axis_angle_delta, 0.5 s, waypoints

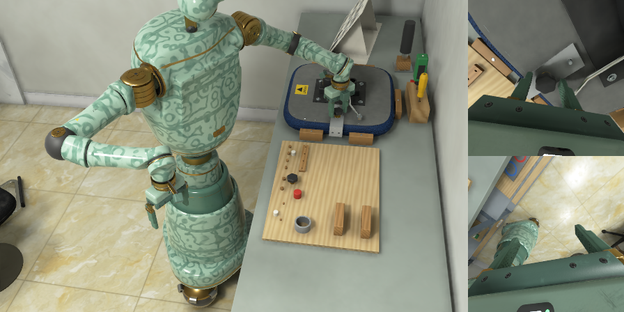R 358 -407 202, -1 0 -100, 0 -100 0, 110. L 364 436 88, 1 0 -100, 32 95 0, 52. Base. Camera 1296 -1010 1367, -55 51 -66, 72 69 -6

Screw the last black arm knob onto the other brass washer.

left position: 0.8 -4.6 4.8; rotation: 0.01 0.00 1.00 20.4
base: 0.0 0.0 0.0
